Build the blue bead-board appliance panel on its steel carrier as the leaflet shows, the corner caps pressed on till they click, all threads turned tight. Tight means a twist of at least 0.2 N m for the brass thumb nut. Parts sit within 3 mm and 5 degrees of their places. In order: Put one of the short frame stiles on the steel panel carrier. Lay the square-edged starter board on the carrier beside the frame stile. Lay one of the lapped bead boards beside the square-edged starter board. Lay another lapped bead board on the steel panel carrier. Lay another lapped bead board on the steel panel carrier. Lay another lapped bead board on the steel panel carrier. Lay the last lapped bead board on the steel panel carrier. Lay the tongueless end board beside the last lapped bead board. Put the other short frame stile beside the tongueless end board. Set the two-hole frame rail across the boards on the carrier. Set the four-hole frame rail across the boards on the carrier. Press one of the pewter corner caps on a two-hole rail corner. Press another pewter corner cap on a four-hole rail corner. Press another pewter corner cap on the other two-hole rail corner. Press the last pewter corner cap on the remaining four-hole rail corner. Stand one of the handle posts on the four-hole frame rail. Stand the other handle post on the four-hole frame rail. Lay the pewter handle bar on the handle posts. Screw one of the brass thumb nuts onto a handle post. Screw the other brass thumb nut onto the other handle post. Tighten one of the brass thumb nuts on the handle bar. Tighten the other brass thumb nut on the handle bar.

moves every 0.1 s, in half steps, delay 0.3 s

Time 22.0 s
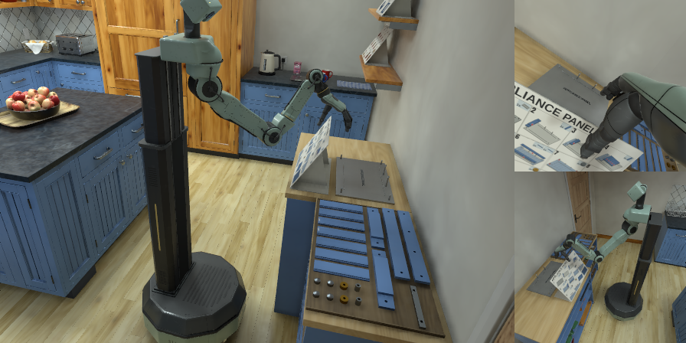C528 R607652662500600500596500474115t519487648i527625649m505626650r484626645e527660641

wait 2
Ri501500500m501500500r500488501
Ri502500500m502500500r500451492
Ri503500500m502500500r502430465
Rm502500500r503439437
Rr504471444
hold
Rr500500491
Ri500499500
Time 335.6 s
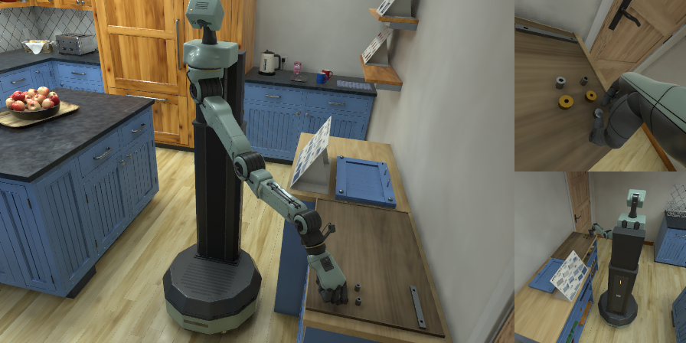C528 R575723453506600504548501412018t522531629i523582630m508553589r487548580e505654545

hold
R500498500t500503500i500497500
R499498498500502500500t500505500i500495500
hold
Ri500495500
Ri500495500
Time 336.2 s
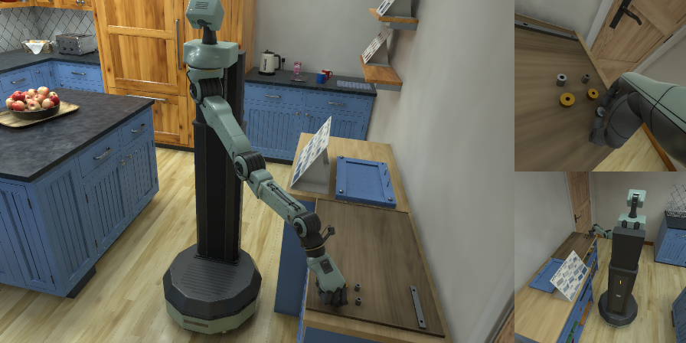C528 R575724453506600503548500412017t522531629i523581630m508553589r487548580e505654545

Rt500501500
Rt500502500i500495500
Rt500503500i500499500
Rt501501499i501498499
Rt501505497i501494497m500500497r500501497
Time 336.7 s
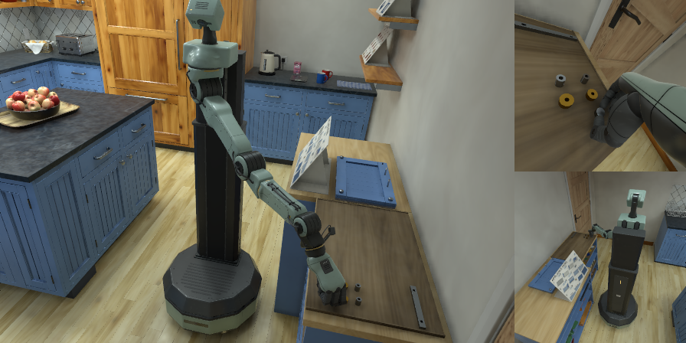C528 R575724452506600503547500412009t522536629i524574631m508553589r487548580e505653545

Rt501509495i502490494m500500496r500500496
Rt501510496i502490495
Rt501512496i502489495m500500496r500500497
Rm500500496r500500497
Rm500500496r500500497
R498496501m500500496r500501497
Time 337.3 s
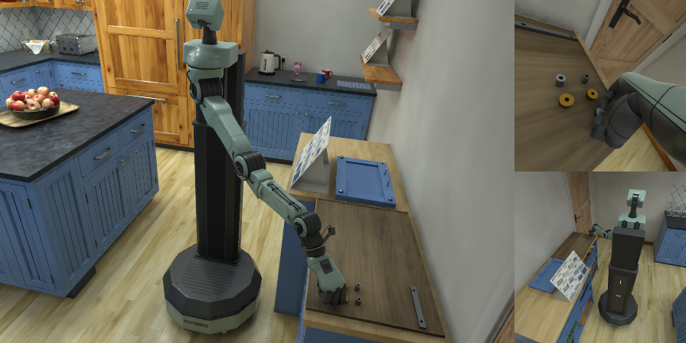C528 R575724452506600503547500412006t522537628i524572630m508553586r487548576e505653545

R494476500m500500496r500501497
R487452497
R474434494t502511495m500500497r500501497
R457428495500502500500
R446422489500504500500m500501498r500501498
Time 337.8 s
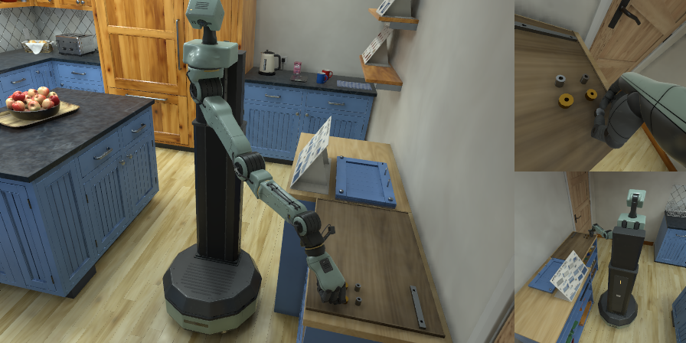C528 R574720452506600503547500412006t521538629i524572630m508553579r487549571e504656546

R437422490502504499500r500501498
R433420489502506499500
R431422489502508501500
R430422487502508501500
R430422487502506501500
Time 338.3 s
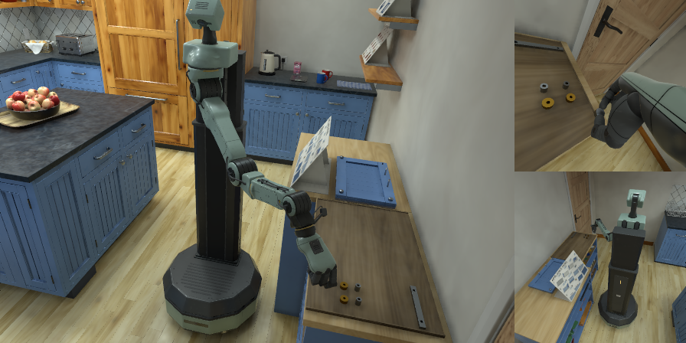C528 R561700450507600502544499410006t521537629i524572630m508554576r487551568e496663546

R429422488501506502500
R429422488501508502500
R429422488502508499500
R430420487502506499500
R430422487502506501500
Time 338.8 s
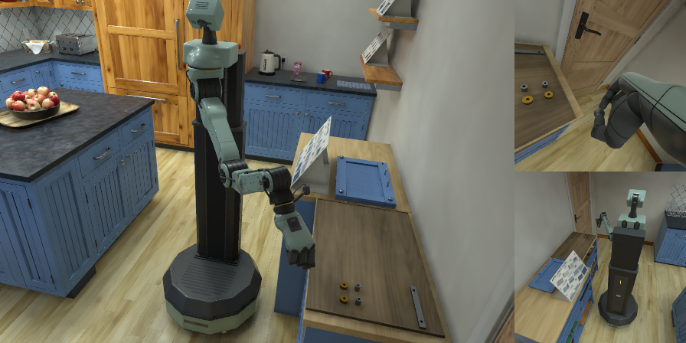C528 R543681447507600502539499408006t521537629i524572630m508554576r487551567e490662542

R428422486501506502500
R430424487501504502500
R437430490502504501500
R448442491
R459456494500500500500
